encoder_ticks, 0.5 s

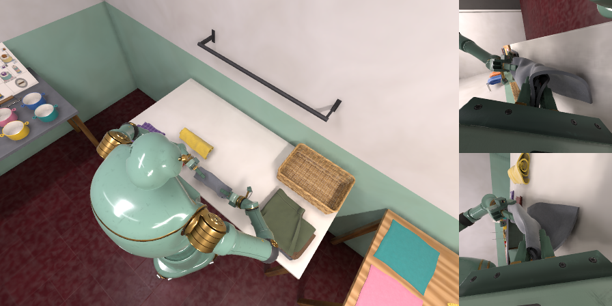R joints 35 45 -82 86 -47 41 -58, 328 -85 61, -1 91 -40, 37 -37 -85, 17. L joints 35 44 -82 88 -48 37 -54, 321 69 61, 0 -91 -41, 35 38 -85, 17. Torso joints 427. Base. Camera -58 -362 1288, 42 29 -86, 64 -76 6
2446,2557,1118,3024,1512,2513,1383,17,2441,2545,1111,3047,1499,2467,1435,17,427,0,0,2048

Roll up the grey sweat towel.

2460,2565,1084,3027,1560,2499,1564,12,2461,2547,1069,3056,1547,2435,1626,12,427,0,0,2048
